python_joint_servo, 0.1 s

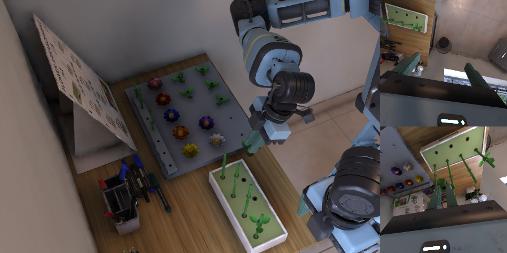R joints 78 32 -74 119 55 -102 86, 431 -118 262, 34 -5 -94, 13 99 0, 13. L joints 119 35 -90 83 -75 103 -130, 501 208 466, 0 0 -100, 0 100 0, 110. Torso joints 508. Base. Camera 812 362 1178, -24 -53 -81, -91 41 -1
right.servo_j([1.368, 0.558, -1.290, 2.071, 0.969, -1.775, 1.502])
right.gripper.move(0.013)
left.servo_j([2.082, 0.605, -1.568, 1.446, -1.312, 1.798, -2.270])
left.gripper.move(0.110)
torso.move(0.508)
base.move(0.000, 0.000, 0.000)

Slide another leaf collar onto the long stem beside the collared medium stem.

right.servo_j([1.433, 0.429, -1.298, 1.939, 0.998, -1.764, 1.433])
right.gripper.move(0.000)
